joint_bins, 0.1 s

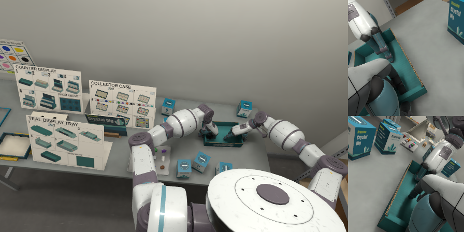R joints 69 47 -83 73 114 -60 -82, 665 -263 19, -2 0 -100, -5 100 0, 83, tips 21 -14 152, 22 126 153, 9 54 94. L joints 63 17 -72 74 70 -71 -35, 655 -58 13, -7 28 -96, -6 96 29, 6, tips 25 -37 132, 28 -71 131, 9 -57 81. Torso joints 559. Base. Camera -90 224 1269, 58 -4 -81, 6 -99 9

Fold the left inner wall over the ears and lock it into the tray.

128 128 128 128 128 128 128 146 128 128 128 128 128 128 128 128 128 128 128 128 129 128 128 128 0 128 128 128 128 128 128 128 128 128 128 128 128 128
